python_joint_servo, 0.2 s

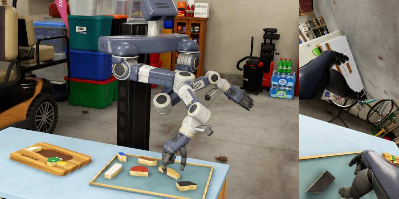R joints -24 82 97 51 -126 -71 82, 593 -341 77, 0 -1 -100, -16 -99 1, 41, tips 15 8 124, 15 85 125, 6 44 74, -10 41 66, -21 39 60. L joints -70 49 101 139 -48 -60 -92, 307 410 165, -18 84 -50, -96 -3 29, 96, tips 15 12 123, 21 -106 124, 4 -106 125, -13 -107 122, -28 -104 102. Torso joints 507. Base. Camera 1587 -1288 706, -75 61 -25, 63 78 3
right.servo_j([-0.423, 1.435, 1.698, 0.896, -2.201, -1.232, 1.427])
right.gripper.move(0.041)
right.move_thumb(0.015, 0.008, 0.124)
right.move_index(0.015, 0.085, 0.125)
right.move_middle(0.006, 0.044, 0.074)
right.move_ring(-0.010, 0.041, 0.066)
right.move_little(-0.021, 0.039, 0.060)
left.servo_j([-1.225, 0.849, 1.755, 2.428, -0.832, -1.044, -1.605])
left.gripper.move(0.096)
left.move_thumb(0.015, 0.012, 0.123)
left.move_index(0.021, -0.106, 0.124)
left.move_middle(0.004, -0.106, 0.125)
left.move_ring(-0.013, -0.107, 0.122)
left.move_little(-0.028, -0.104, 0.102)
torso.move(0.507)
base.move(0.000, 0.000, 0.000)

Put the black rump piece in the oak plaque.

right.servo_j([-0.362, 1.406, 1.683, 0.712, -2.206, -1.250, 1.483])
right.move_index(0.015, 0.084, 0.125)
right.move_middle(0.006, 0.044, 0.073)
left.servo_j([-1.226, 0.849, 1.755, 2.429, -0.832, -1.044, -1.606])
